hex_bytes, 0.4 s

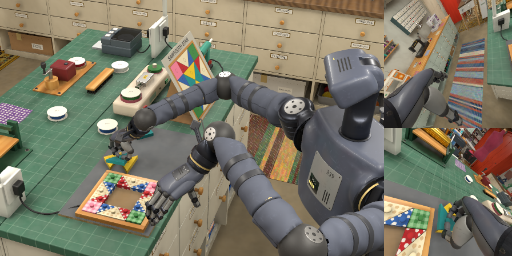R -232 1136 1506, -1 100 0, -79 -1 62, 2, tips 18 34 106, 19 57 108, 6 44 63, -10 41 57, -22 41 52. L -35 893 984, 0 100 0, 94 0 35, 96, tips 15 12 123, 21 -106 124, 4 -106 125, -13 -107 122, -28 -104 102. Camera 2064, 1 56 83, 100 -1 0

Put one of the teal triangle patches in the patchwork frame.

A9A42983D810804F0EFFF8008008008008008008008008008068117F3800800800800800800800800800000800800800800800800800800800800800800800800800
